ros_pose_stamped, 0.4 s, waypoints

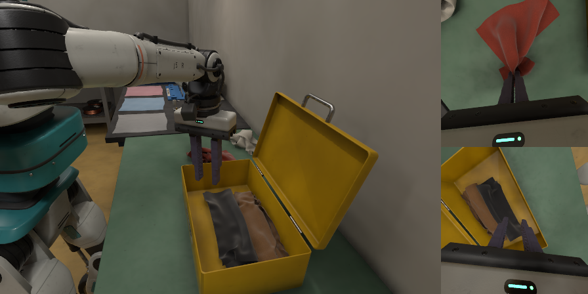R 503 -85 162, 4 0 -100, -91 41 -4, 34. L 447 266 35, 2 0 -100, 3 -100 0, 4. Base. Camera 521 -600 511, 2 89 -46, 100 -1 3
right_pose: {position: {x: 0.5032, y: -0.0849, z: 0.1619}, orientation: {x: -0.541, y: 0.841, z: -0.010, w: 0.018}}
right_gripper: {position: 0.0342}
left_pose: {position: {x: 0.4470, y: 0.2664, z: 0.0353}, orientation: {x: -1.000, y: -0.017, z: -0.011, w: 0.000}}
left_gripper: {position: 0.0041}
base: {forward: 0.0000, left: 0.0000, turn_left: 0.000}

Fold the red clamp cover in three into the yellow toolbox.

right_pose: {position: {x: 0.4836, y: -0.0347, z: 0.1619}, orientation: {x: -0.649, y: 0.761, z: -0.006, w: 0.015}}
right_gripper: {position: 0.0312}
left_pose: {position: {x: 0.3869, y: 0.2569, z: 0.0353}, orientation: {x: -0.998, y: -0.064, z: -0.001, w: 0.000}}
left_gripper: {position: 0.0000}
base: {forward: 0.0000, left: 0.0000, turn_left: -0.001}
